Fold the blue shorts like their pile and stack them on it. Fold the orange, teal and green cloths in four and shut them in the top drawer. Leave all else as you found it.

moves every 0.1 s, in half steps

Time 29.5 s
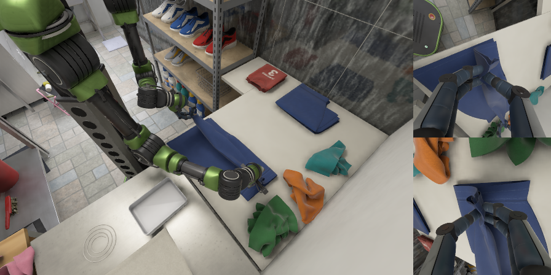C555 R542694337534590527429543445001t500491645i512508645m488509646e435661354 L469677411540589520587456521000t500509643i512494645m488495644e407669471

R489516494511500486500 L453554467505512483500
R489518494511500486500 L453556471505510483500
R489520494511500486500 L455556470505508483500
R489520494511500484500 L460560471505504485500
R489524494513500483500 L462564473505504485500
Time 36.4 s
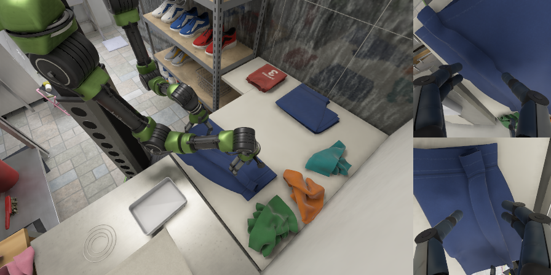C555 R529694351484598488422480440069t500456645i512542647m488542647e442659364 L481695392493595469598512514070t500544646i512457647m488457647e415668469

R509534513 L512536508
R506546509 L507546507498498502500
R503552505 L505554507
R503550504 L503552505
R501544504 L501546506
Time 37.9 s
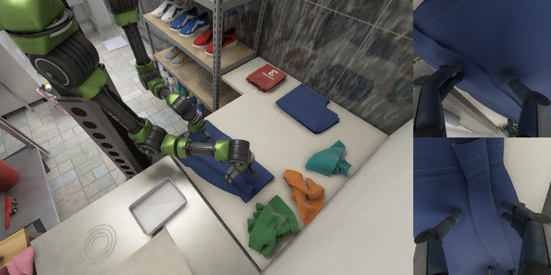C555 R524707346484598487423479440070t500455645i512542647m488542647e437661363 L476708387492595468598514515070t500544645i512457647m488457647e413669470

R463498467 L466498472t500498500
R463498467 L466498472
R465498468 L468498474
R467498470t500501500 L469498476
R470496471 L471498477
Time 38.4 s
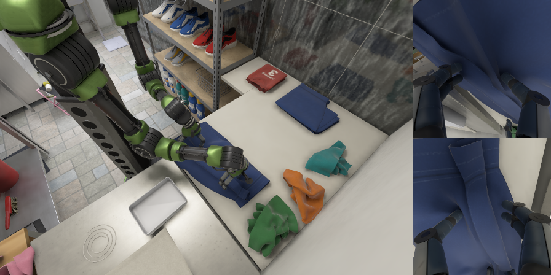C555 R517706339484598487423479440070t500455645i512542647m488542647e432663362 L470707382492595468598514515069t500544645i512457647m488457647e412669469

R472496473 L473496479
R474494473 L476494480
R475492474 L476492480
R474490473 L476492480t500500501
R475488474t500501500 L476490480
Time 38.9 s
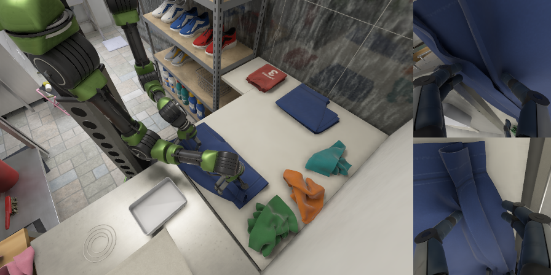C555 R513705333484598487423479440070t500456645i512542647m488542647e429664361 L465706377492594468598514515069t500543646i512457647m488457647e412668467

R475488474 L476488482t500501500
R474486473 L476486482
R476484472 L476486482
R477484474 L476486482
R479486478 L478486484
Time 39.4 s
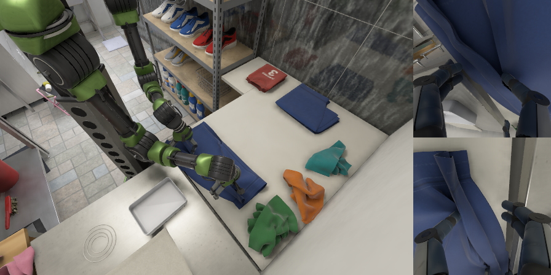C555 R508703328484598487423479440070t500456645i512542647m488542647e427665360 L461704374492594468598514515070t500544645i512457647m488457647e412668465

R482488483 L483488487
R489492488
hold
hold
hold
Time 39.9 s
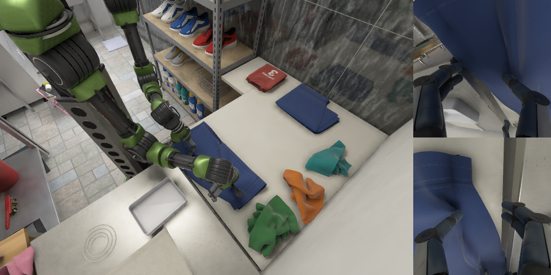C555 R507702325483598487423479440069t500456645i512542647m488542647e427665359 L460703372492594468598514515070t500544645i512457647m488457647e412668463

Rt500499500
Rt500499500
Rt500499500
R499494504t500501500 L498494502
R504486507t500501500 L498486502
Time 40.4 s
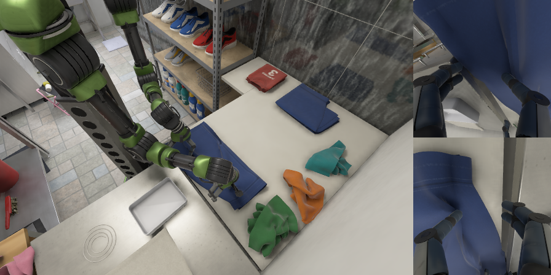C555 R507702326483598487423479440070t500455645i512542647m488542647e427665359 L460703372492594468598514515070t500544645i512457647m488457647e412668463

R506472509 L501474504
R510460510 L505460507
R510452510 L510452510
R508448509500502500500 L513450512502502500500
R502448508502506498500 L518450517505506497500
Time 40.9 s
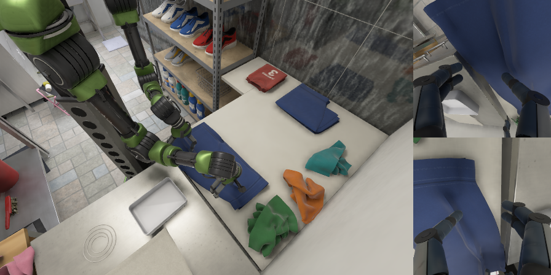C555 R509694327484598487423479440070t500456645i512542647m488542647e430664358 L461695373492595469598514515070t500544645i512457647m488457647e413667462

R493450507505514493500 L525450522513512493500
R482454512506520489500 L536452529519518492500
R468456514507526486500 L549454539522522489500
R457456519507528484500 L561454549524524489500
R445458523507528484500 L573456561524524489500
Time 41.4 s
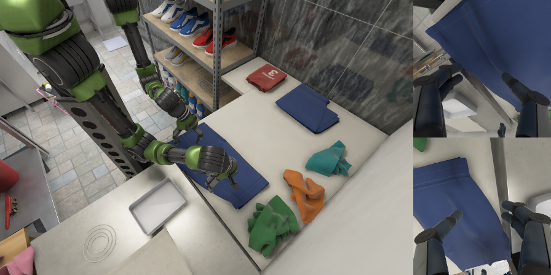C555 R504685329490599493413488452070t500456645i512542647m488542647e426665359 L470686380494598482600507503070t500544645i512457647m488457647e417666458

R434460527507528484500 L585458569524524489500
R424462529507528486500 L595460579524524489500
R424466529508524488500 L595464577522522489500
R432474526506520491500 L583470569518518490500
R447482519505514493500 L561480551513512493500
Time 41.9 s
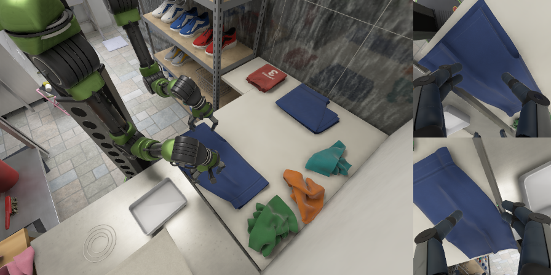C555 R491679334498600499406498467070t500456645i512542647m488542647e413669365 L488679394499600497599501489070t500544645i512457647m488457647e423664457

L535488532
R483494507502504498500
R495496503
L501498504
hold
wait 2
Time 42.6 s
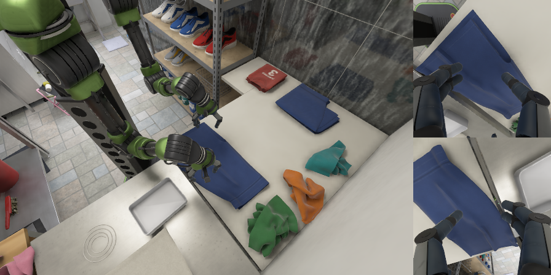C555 R489678335500600500405500469070t500456645i512542647m488542647e409669366 L491678397500600500599500487070t500544645i512457647m488457647e425664457

B501500500
B504505499
B508515497
L501500504500500500500 B514528494
B520538493
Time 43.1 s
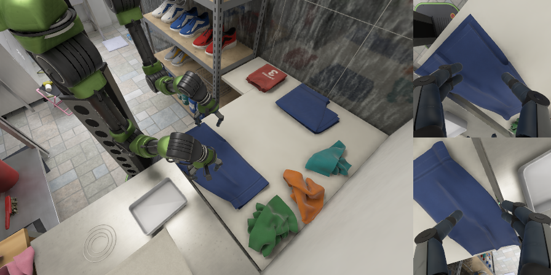C555 R491678339500600500405500470070t500456645i512542647m488542647e412669372 L494678401500600500599500486070t500544645i512457647m488457647e429664463

B525546491
B529552490
B531556489
B531557489
B531556488
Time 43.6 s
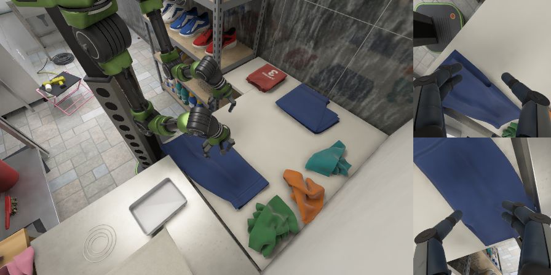C555 R505678363500600500404500473070t500456645i512542647m488542647e427669398 L510679425500600500599500483070t500544645i512457647m488457647e446664488

B529553489
B526548491
B521540492
B516530494
B511520496
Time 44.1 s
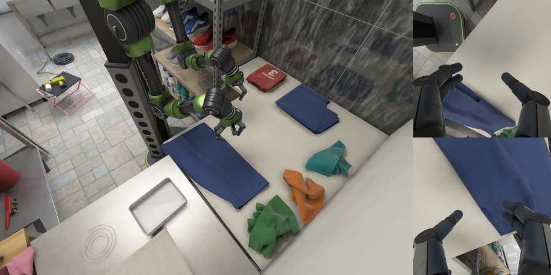C555 R517678383500600499403499477070t500456645i512542647m488542647e439669419 L524678444499600500598500479070t500544645i512457647m488457647e462664508

hold
hold
hold
hold
hold
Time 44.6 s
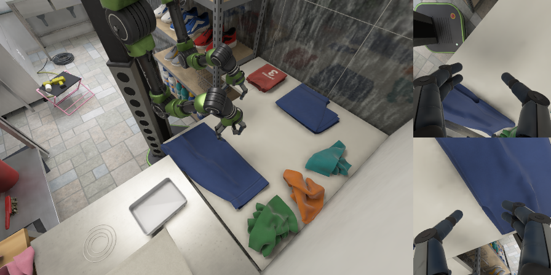C555 R517678383500600500403500477070t500456645i512542647m488542647e441669421 L524678444500600500598500479070t500544645i512457647m488457647e464664510

hold
hold
hold
hold
hold
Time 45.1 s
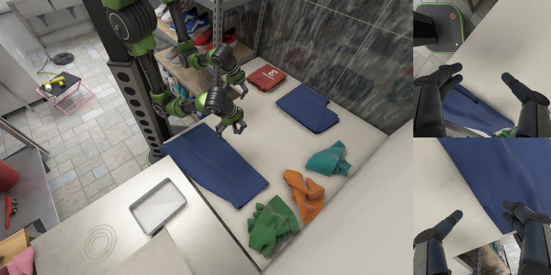C555 R517678383500600500403500477070t500456645i512542647m488542647e441669421 L525678445500600500598500479070t500544645i512457647m488457647e464664510

hold
hold
hold
R486502496500506500500 L494504487500504500500
R473508487500516500500 L490510465500510500500
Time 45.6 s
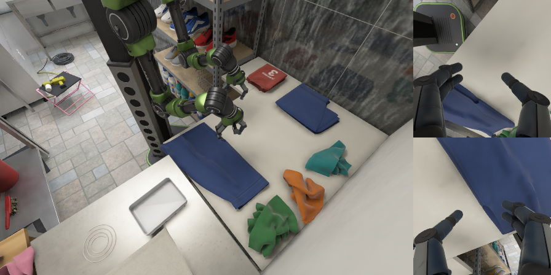C555 R517678383500600500403500477070t500456645i512542647m488542647e441669421 L525679445500600500598500479070t500544645i512457647m488457647e464664510

R453518474500528500500 L482516438500518500500
R438524466500536500500 L478522417500524500500
R428528460500542500500 L474528403500528500500
R426530459500544500500 L473530398498530499500
R423530457498546501500 L472530396498532499500
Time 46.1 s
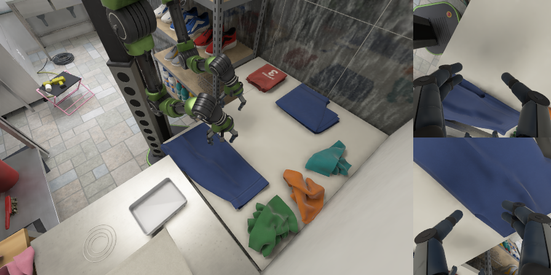C555 R506683376500600501400500500070t500456645i512542647m488542647e433670426 L521683429500600501593501464070t500544645i512457647m488457647e465661503

R423530457498546501500 L472530396498532499500
R423530457498546501500 L472530396498532501500
R423530457498546501500 L474530395498532501500
R423532457498546501500 L474528393498532501500
R423532457500546500500 L474528393498530499500
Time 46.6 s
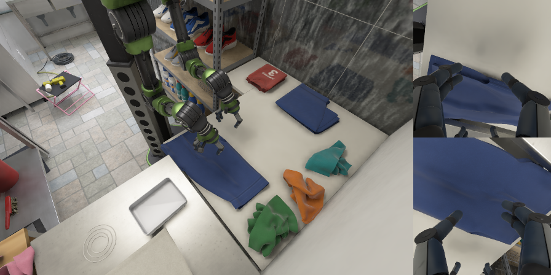C555 R491689367500600500405500531070t500456645i512542647m488542647e426670434 L517689408500600500583501445070t500544645i512457647m488457647e466656492

R423530455500546500500 L472528396498530499500
R423530457500544500500 L473528399498530499500
R433524463498538501500 L477524413498526501500
R449520473498532501500 L482520430498522501500
R466512485 L487512456
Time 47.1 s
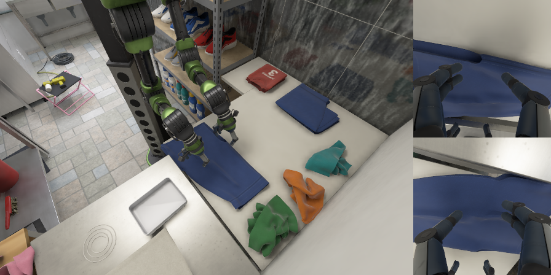C555 R478695359500600500418500557070t500456645i512542647m488542647e424669440 L512695388500600500571500430070t500544645i512457647m488457647e467647480

hold
hold
hold
hold
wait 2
R498510501 L499510502
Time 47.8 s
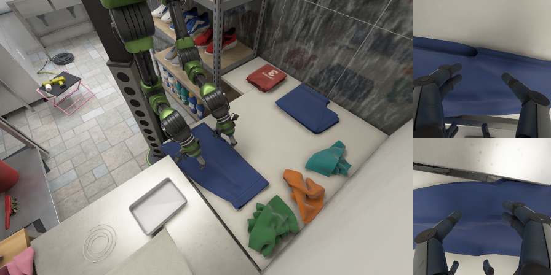C555 R476696358500600500420500560070t500456645i512542647m488542647e424669441 L511696385500600500569500428070t500544645i512457647m488457647e468645479

R499524502 L499522502
R499540502 L496540501
R499550502 L496550501
R499550502 L496550501
R499546502 L496546501
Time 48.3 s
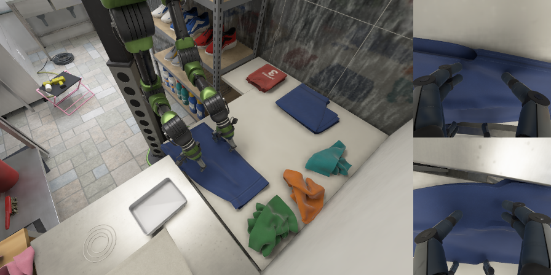C555 R476703358500600500420500560070t500456645i512542647m488542647e423669443 L511703385500600500569500428070t500544645i512457647m488457647e467645479

R499538502 L498538501
R499530502 L499530502
R499520502 L499520502
R499512502 L499514502
hold
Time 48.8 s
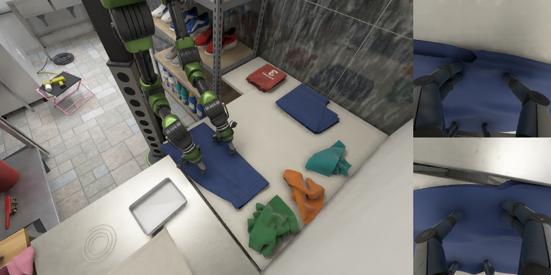C555 R476709358500600500420500560070t500456645i512543647m488542647e422669444 L511709385500600500569500428070t500544645i512457647m488457647e468645478

R498506501
Ri500501500m500501500
hold
hold
Rt500505500i500495500m500495500 Lt500495500i500505500m500505500
hold
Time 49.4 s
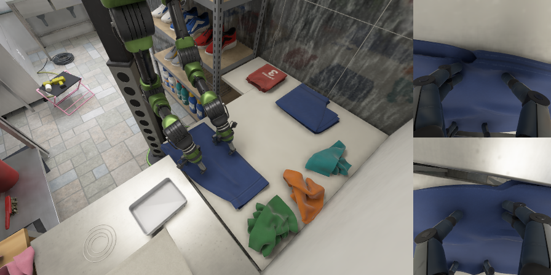C555 R476709358500600500420500560069t500457645i512543646m488543646e422669443 L511709385500600500569500428069t500543645i512457647m488457647e468644478

Rt500505500 Lt500495500
Rt500505500i500495500m500495500 Lt500495500i500505500m500505500
Rt500505500i500495500m500495500 Lt500495500i500505500m500505500
Rt500505500 Lt500495500i500505500m500505500
Rt500505500i500495500m500495500 Lt500495500i500505500m500505500
Rt500505500 Lt500495500i500505500m500505500
Rt500505500i500495500m500495500 Lt500495500i500505500m500505500
Rt500505500i500500501m500500501 Lt500495500i500505500m500505500
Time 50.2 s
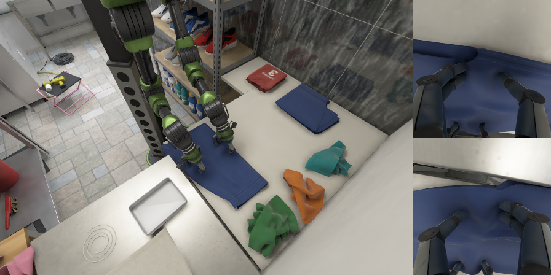C555 R476709358500600500420500560057t500463645i512538646m488537646e422669444 L511709385500600500569500428054t500535645i512464646m488464646e468644478

Rt500505500 Lt500495500i500505500m500505500
Rt500505500 Lt500495500i500505500m500505500
Rt500505500 Lt500495500i500505500m500505500
Rt500505500 Lt500495500i500505500m500505500
Rt500505500 Lt500495500i500505500m500505500
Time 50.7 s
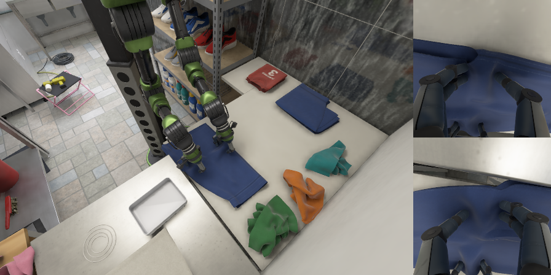C555 R476709358500600500420500560053t500468646i512538647m488538647e422669443 L511709385500600500569500428045t500530646i512468647m488467647e468644478

Rt500505500 Lt500495500i500505500m500505500
Rt500506500 Lt500495500i500505500m500505500
Lt500494500i500505500m500505500
Rt500506500 Lt500494500i500505500m500505500
Rt500506500 Lt500494500i500505500m500505500
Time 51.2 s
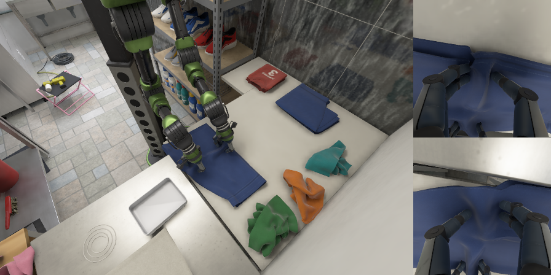C555 R476709358500600500420500560048t500473646i512538647m488538647e422669443 L511709385500600499569500428035t500525646i512473647m488472647e468645478

Rt500506500 Lt500494500i500505500m500505500
Rt500506500 Lt500494500i500505500m500505500
Rt500506500 Lt500494500i500505500m500505500
Rt500507499 Lt500493500i500505500m500506500
Rt500507499 Lt500493499i500505500m500506500
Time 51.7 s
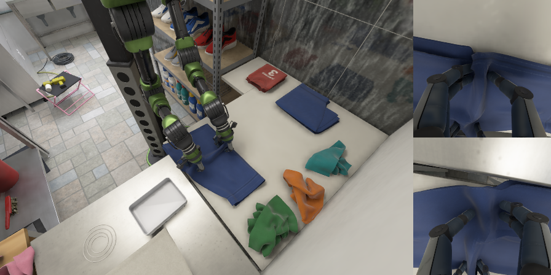C555 R476709358500600500420500560042t500479646i512539647m488538647e422669443 L511709385500600499569500428023t500518646i512478647m488477647e468645478

Rt500507499 Lt500493499i500506500m500506500
L498506507502500499500t500493500i500506500m500506500
Rt500505500 L499506504t500494500i500506500m500506500
Rt500505500 Lt500494500i500506500m500506500
Rt500505500 Lt500498499i500507499m500507499
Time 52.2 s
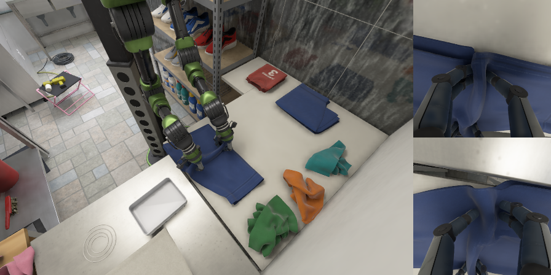C555 R476709358500600500420500560035t500486646i512538647m488538647e422669443 L511709385500600500569500428012t500511647i512483647m488482647e468644477

Rt500505500 Li500507499m500507499
Rt500506500 Li500507499m500507499
Rt500506500 Li500507499m500507499
Rt500506500 Li500507499m500501499
Rt500506497i500495499m500495499 Lt500489496i500509497m500508497
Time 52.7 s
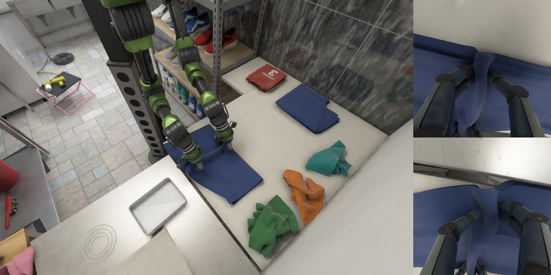C555 R476709358500600500420500560029t500492646i512538647m488538647e422669443 L511709385500600500569500428009t500512646i512487648m488485647e468644477

Rt500515492i500486498m500486498 Lt500480490i500515493m500515494
Rt500522486i500479496m500479496 Lt500473485i500521490m500521491
Rt500521487i500479496m500480496
Rt500516491i500483496m500484496 L499506504
Ri500486497m500485496 Lt500476486
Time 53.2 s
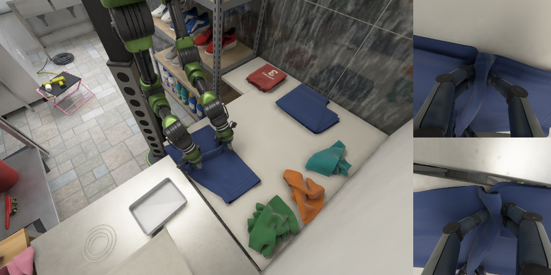C555 R476709358500600500420500560004t500505639i512526645m488527645e422669444 L511709385500600500569500428005t500509645i512488647m488488646e468644477

Ri500486497
Rt500514492m500484496
Ri500485496
hold
Rm500483496
hold
Rt500514491
Ri500484496
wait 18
R499496502 L502496506
R499484504 L502486506
R501470504 L504472507
R502454506t500515491m500483495 L504456507
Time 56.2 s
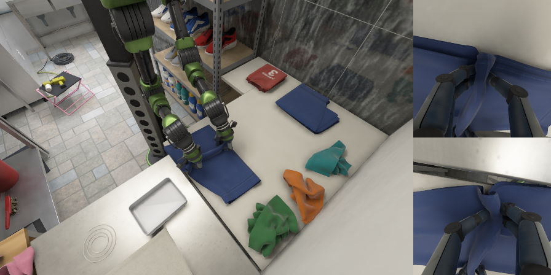C555 R476708358500600500420500560004t500506640i512526645m488527646e422669443 L511708385500600500569500428004t500509645i512488647m488488646e468645478

R502444506m500483495 L505444509
R502440506 L505440509
R502440506i500484495 L505440509
R504440505m500482495 L506440507
R504440505 L506440507
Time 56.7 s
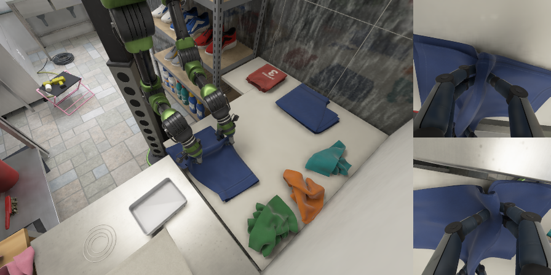C555 R477697359500600500420500560003t500506641i512526646m488527646e423669441 L512697386500600500569500428004t500509645i512488647m488488646e468646479

R504440505 L506440507
R501448504 L504448507
R501458504 L504456507
R499472502
hold
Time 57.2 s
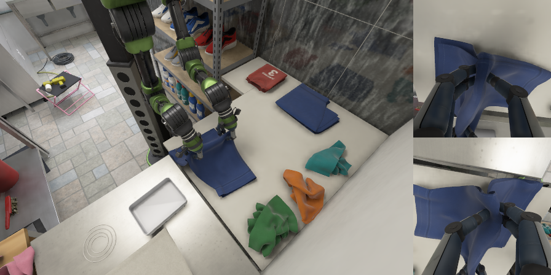C555 R478688359500600500420500560003t500506641i512526646m488526646e425670438 L513688387500600500569500428004t500509645i512488647m488488646e468645479

hold
L501494502
hold
hold
hold
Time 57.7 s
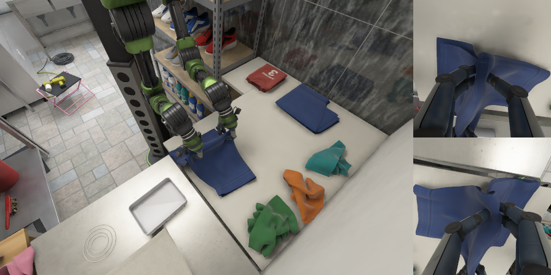C555 R478687360500600500420500560003t500506641i512526646m488526646e425670437 L513687387500600500569500428004t500509645i512488647m488488646e469645478

R506484500495498497500 L505484509495498495500
R519468501491496492500 L512470513491494492500
R536446502486490487500 L521450523485488485500
R549430503482488482500 L529436529482484482500
R557420504477484479500 L533426534477482479500
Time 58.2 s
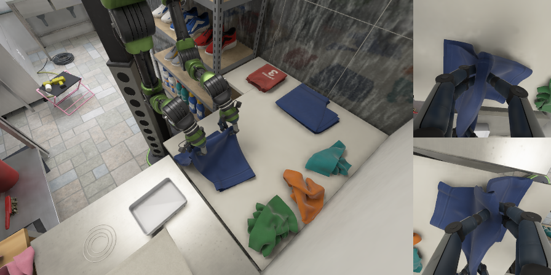C555 R484680359507600493418510556003t500506641i512526646m488526646e425670436 L517680389507599493573490432004t500509645i512488647m488488646e468648482

R564418507477484477500 L536422538477480477500
R567420510476484476500t500516490 L538424539477480477500
R570422511476484476500 L539426541477480477500
R570424513479482477500i500483495 L541428540479480477500
R573424515481480478500 L541430540481478478500
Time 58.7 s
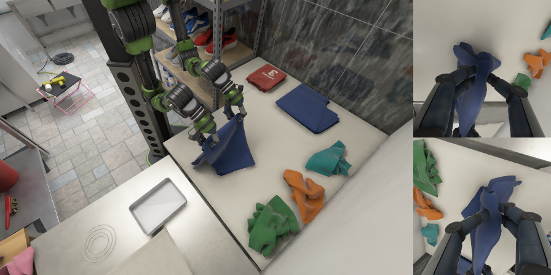C555 R498665361523595480415530544003t500506641i512526646m488527646e427670433 L525665396524595480578469446004t500509645i512488647m488488646e466653489

R575426516484478480500 L541430540486478479500
R577426515486476481500 L543432542488476480500
R582426516488476480500 L546430543491476482500
R584426518490474480500 L546432545491476482500
R585428521491474482500 L549432546491476482500
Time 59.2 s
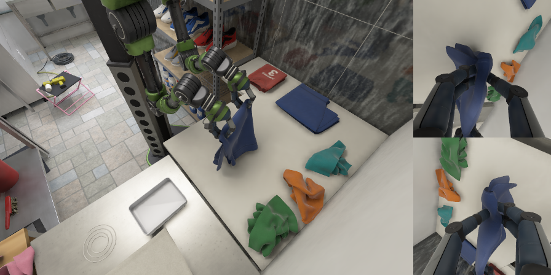C555 R514651364538590477414544528003t500506641i512526646m488527646e434670425 L534652404539589477581455461004t500509645i512488647m488488646e466654490

R586432523491474482500 L549436546491474482500
R585434528491474482500 L549438546491474482500
R584440530491474482500 L549444548491474482500
R583444535489476482500 L549450548491476482500
R580450540488476480500 L550456550491476482500
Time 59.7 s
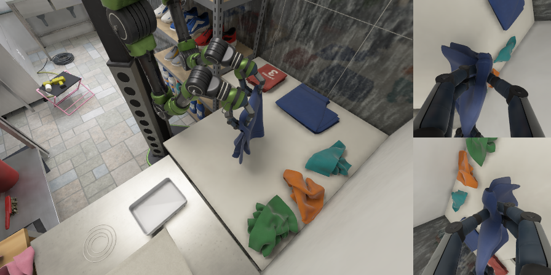C555 R531640369552583480417554511004t500506641i512526646m488527646e443669418 L545641413552583479580444478004t500509645i512488647m488488646e468654491

R578458546491474482500 L550462550491474484500
R575464551493474483500 L548468551493474483500
R574470556496472485500 L544474554496472485500
R574472562498472484500 L543476556498472486500
R575474566498472484500 L538478562498472486500
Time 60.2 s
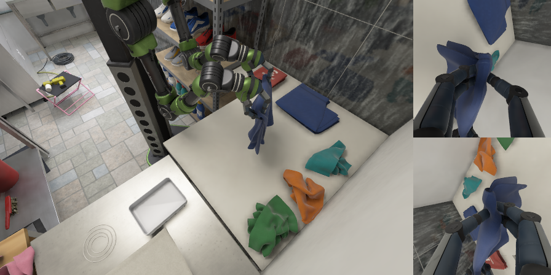C555 R546634379563577487422563494003t500506641i512526646m488527646e449668416 L554636423563576487576436494004t500509645i512488647m488488646e470654492

R576474570499472484500 L537478564500472485500
R575476572500470485500 L534480569500472485500
R575480574500470485500 L533482574500472485500
R575480574498472486500 L530484575498472486500
R576484576500472485500 L528486577498472486500
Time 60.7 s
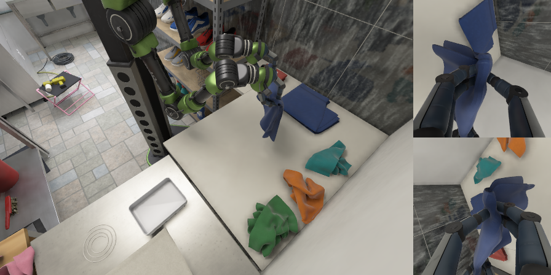C555 R562630393571570499431570480003t500506641i512526646m488527646e456666416 L562632436571570499570429508004t500509645i512488647m488488646e471655494

R574484577500472485500 L524486578500472485500
R574486577500472485500 L525488580500472485500
R571488575500472485500 L523490579500472485500
R569490576498472486500 L522492577501472487500
R568494576501472487500 L521496575501472487500
